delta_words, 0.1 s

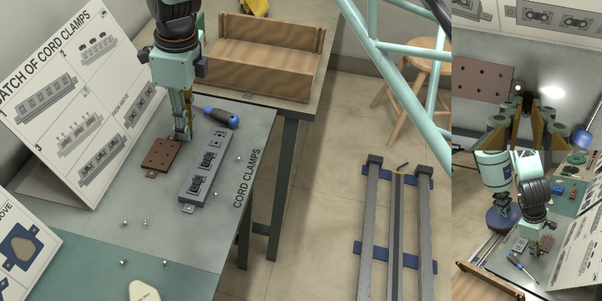R -99 697 759, 0 100 0, 24 0 97, 16. Camera 726, 0 71 70, 100 0 0

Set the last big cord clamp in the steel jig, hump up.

R up 3 close 16
